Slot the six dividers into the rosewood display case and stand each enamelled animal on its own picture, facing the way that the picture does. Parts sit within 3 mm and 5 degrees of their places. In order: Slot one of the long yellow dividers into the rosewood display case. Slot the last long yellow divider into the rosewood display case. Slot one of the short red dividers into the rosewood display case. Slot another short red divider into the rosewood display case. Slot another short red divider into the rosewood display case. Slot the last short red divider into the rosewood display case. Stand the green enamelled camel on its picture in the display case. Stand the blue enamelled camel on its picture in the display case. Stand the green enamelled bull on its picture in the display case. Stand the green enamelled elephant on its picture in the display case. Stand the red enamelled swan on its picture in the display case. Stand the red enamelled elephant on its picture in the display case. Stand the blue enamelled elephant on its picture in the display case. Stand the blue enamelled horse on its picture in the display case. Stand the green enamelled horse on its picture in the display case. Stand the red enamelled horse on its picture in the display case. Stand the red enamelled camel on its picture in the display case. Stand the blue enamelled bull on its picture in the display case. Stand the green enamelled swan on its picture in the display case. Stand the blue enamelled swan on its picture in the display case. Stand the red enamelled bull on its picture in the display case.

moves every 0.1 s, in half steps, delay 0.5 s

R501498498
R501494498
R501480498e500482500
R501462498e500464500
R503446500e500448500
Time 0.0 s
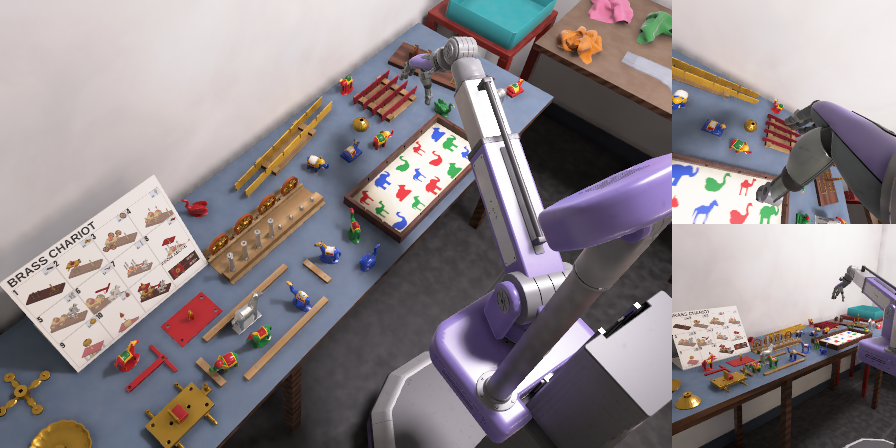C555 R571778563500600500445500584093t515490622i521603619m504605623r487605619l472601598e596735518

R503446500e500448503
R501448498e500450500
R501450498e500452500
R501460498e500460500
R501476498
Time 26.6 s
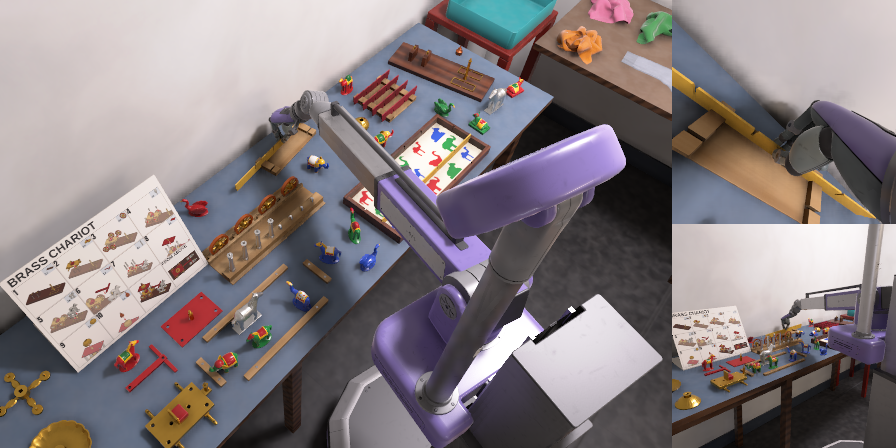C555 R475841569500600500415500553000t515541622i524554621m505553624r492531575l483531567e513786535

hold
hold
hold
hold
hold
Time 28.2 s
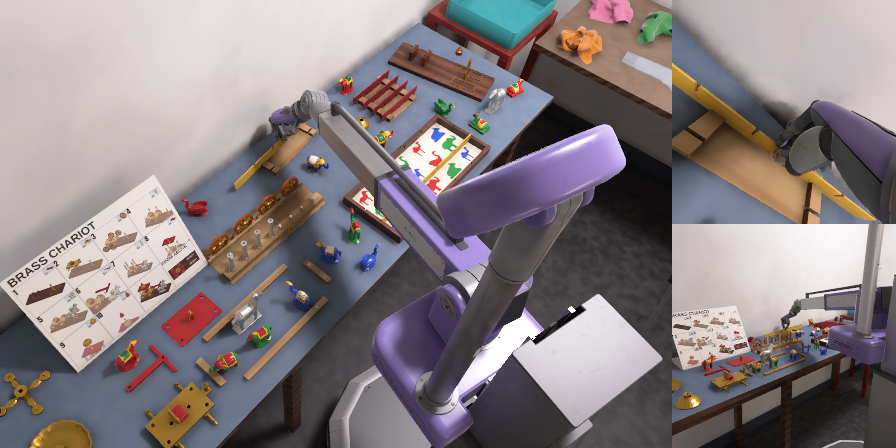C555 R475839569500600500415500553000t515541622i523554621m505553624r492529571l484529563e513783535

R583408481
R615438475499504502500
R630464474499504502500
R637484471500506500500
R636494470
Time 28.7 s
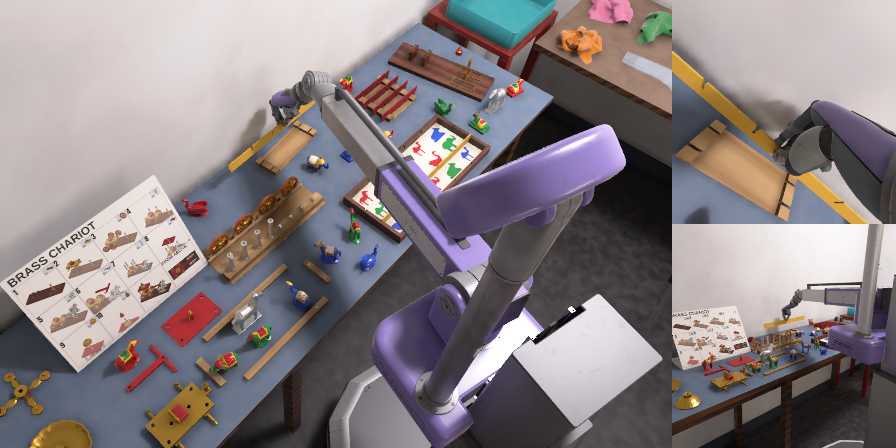C555 R478816568500600501416500554000t516541622i523554621m505553624r492529571l484529563e517762533

R638498470498504499500
R638500470498506499500
R641500469500506500500
R637500469500504500500
R637500469500504500500
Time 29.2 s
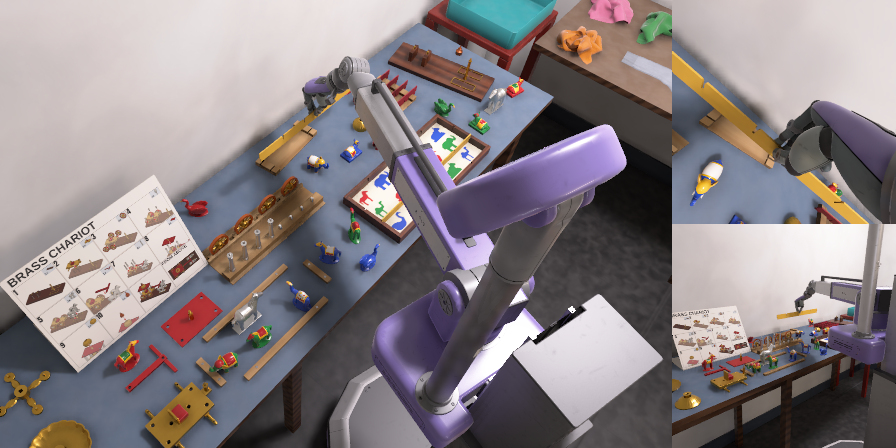C555 R504804563499600501417499556000t516541622i523554621m505553624r492529571l484529563e539754526

R641502469500506497500
R641502469
R637506471500504500500
R615526475500504500500
R589552480
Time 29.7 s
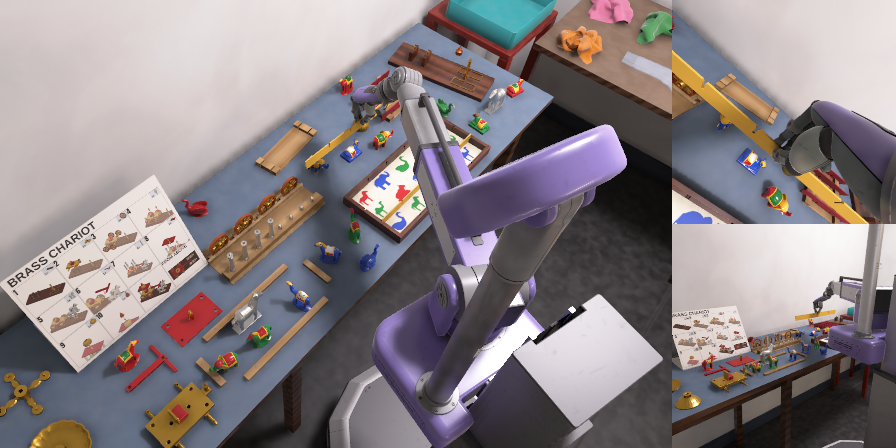C555 R542804555499600501420498560000t516541622i523554621m505553624r492529571l484529563e574754514

R553570489500502497500
R521576495
R503574500
R500568500
R501558498
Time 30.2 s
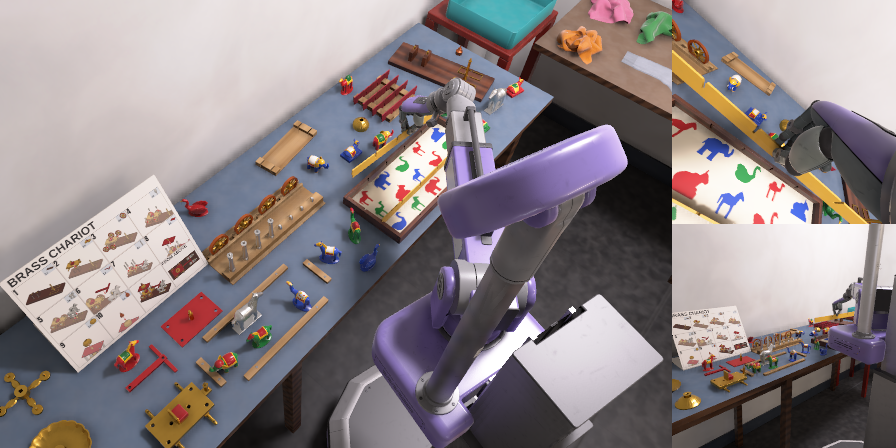C555 R574808548499600501423498563000t516541622i523554621m505552624r492529571l484529563e598759507

R500546497
R498530499
R500516500
hold
hold
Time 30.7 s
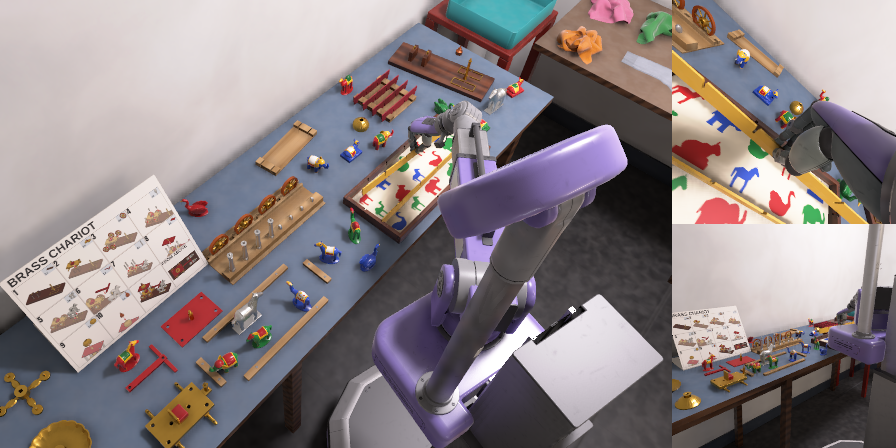C555 R578826547500600501423499564000t516541622i523554621m505552624r492529571l484529563e600774507

hold
hold
hold
R498498499
hold
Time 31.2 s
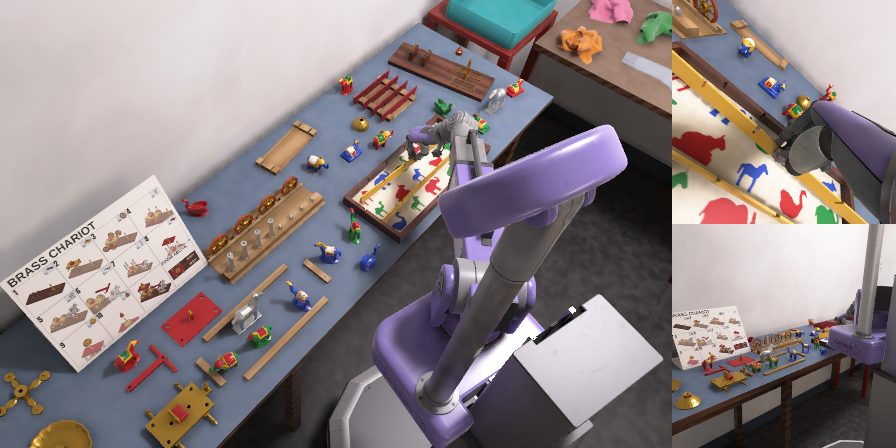C555 R578832547500600501423499564000t516541622i523554621m505552624r492529571l484529563e600777507

R498500499
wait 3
R501498498502496501500
R501498498503488502500
R501502498503486502500
R500506500502490501500
R500508500
R501508498501500498500
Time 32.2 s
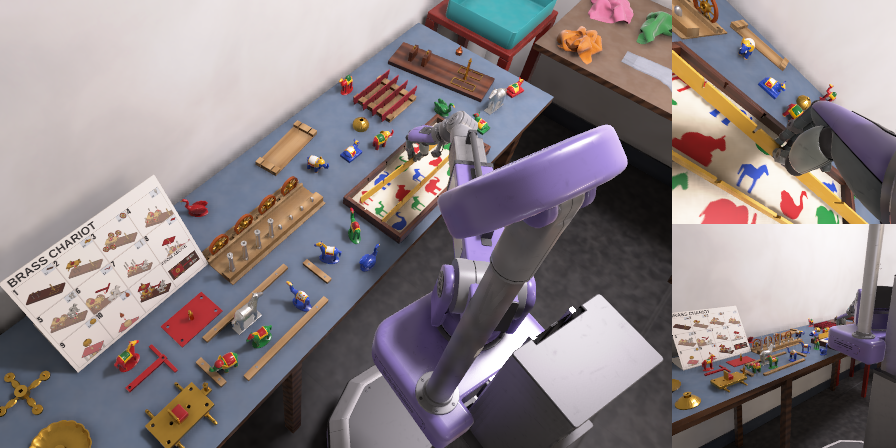C555 R578832547500600501423499564000t516541622i523554621m505552624r492529571l484529563e600777507

R501510498
R501510498
R500510500
R500510500
R498508499
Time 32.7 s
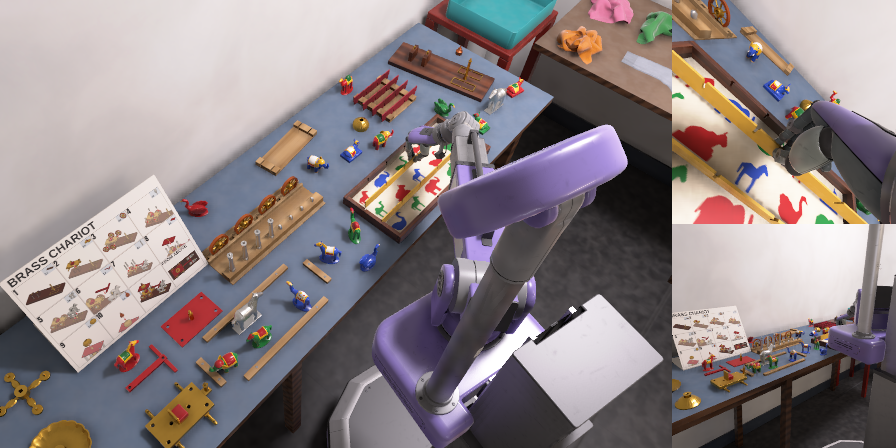C555 R578834547499600503418497557000t516541622i523554621m505552624r492529571l484529563e601779508

R498504496
R498502496
R500504497
R500508497
R500508500
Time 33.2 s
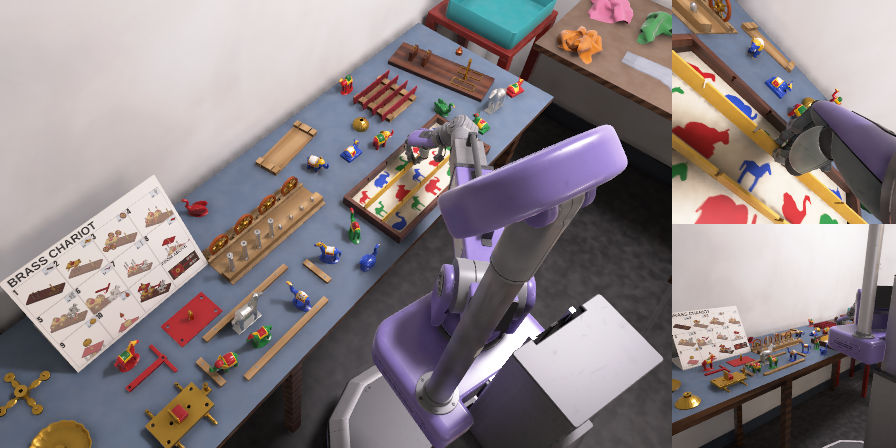C555 R578836547499600504418497558000t516541622i523554621m505552624r492529571l484529563e601782508

R500510500499500502500
R500510500
R501508498
hold
hold
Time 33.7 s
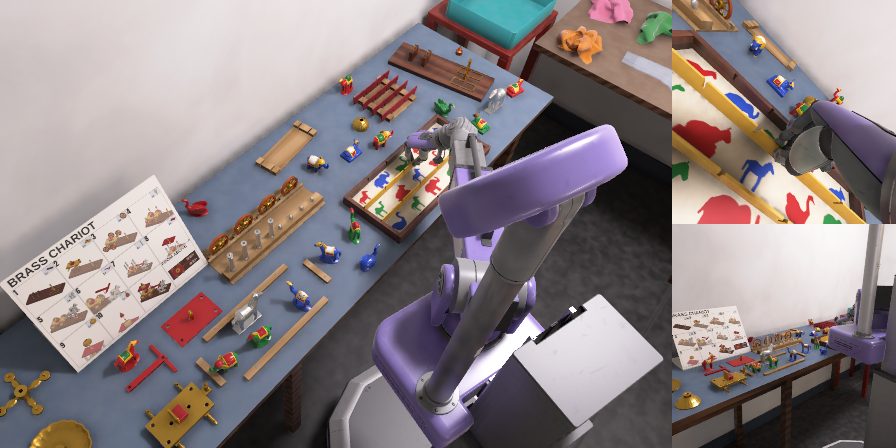C555 R578838546499600504418497558000t516541622i523554621m505553624r492529571l484529563e601783507

hold
Rt501511495i499496498m500494497r500500499l500500501
Rt499500500i500499500m500499500r500501500l501500500
Rt500499500i500501500m500501500r500500499l501500500
Rr500500499l501500500
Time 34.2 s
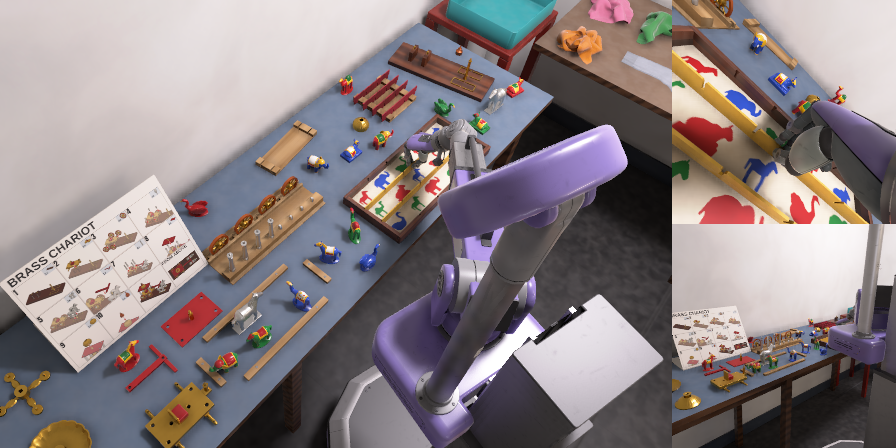C555 R578840547498600503418497558000t516541622i523554621m505553624r492529571l484529563e602785508

Rt500500499i500501500m500501499r500499500l500500501
Rt500499499i500501500m500501499l500500501
Rt500495500i500505501m499505500
Rt500492500i500509501m500510500r499501502l500501502
Rt500494501i500507501m500508500l499502505
Rt499497500m501504499r499501503
Ri501500500r500501503
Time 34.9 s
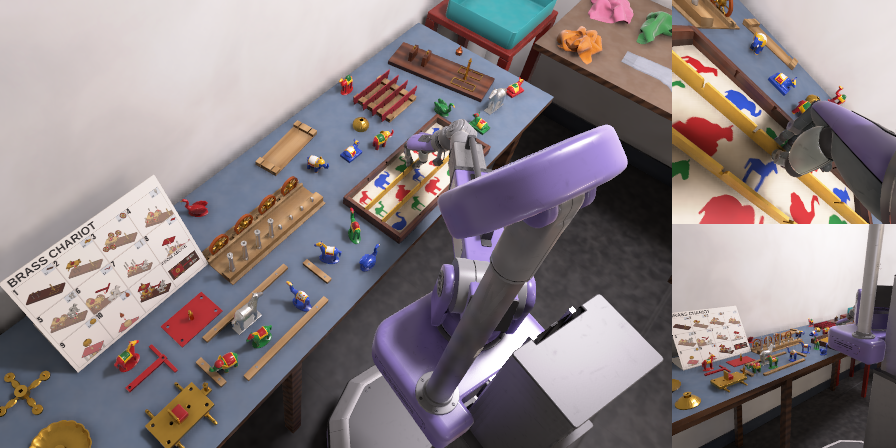C555 R578840547499600503418497558002t516539622i524556622m506555624r492529572l484529563e602785508

R500490500i500499500l500501502
R500476500r500501502l500501502
R500452500
R500424497l500501502
R486400495
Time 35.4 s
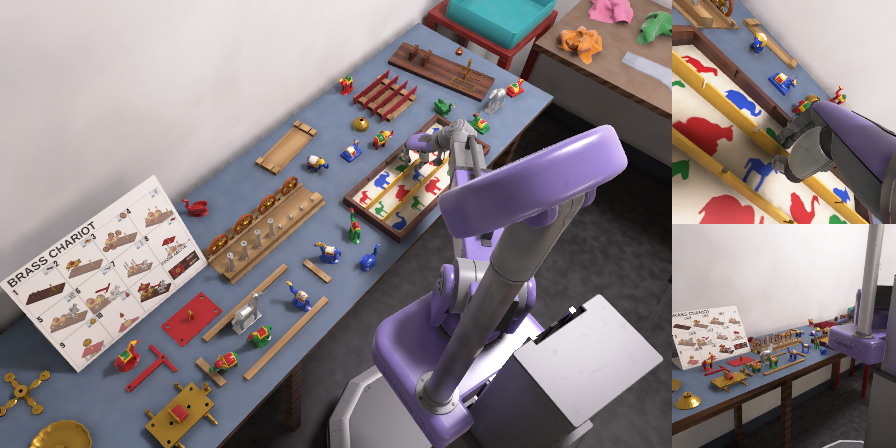C555 R578840547499600503418497558017t515532622i524564623m506564623r491530576l482530567e602785508

R464388491
R429400485l500501501
R393432477497502500500
R370466472
R361490470500502500500
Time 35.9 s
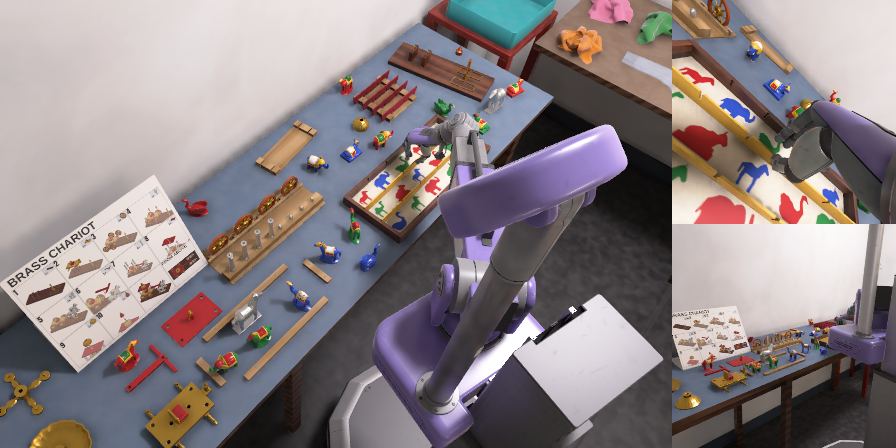C555 R578829547499600503418497558017t515532622i524563623m506563623r491531578l482531569e601773507

R358500471500502500500
R356504470499504502500
R355504471
R356506470500502500500
R361506470500502500500
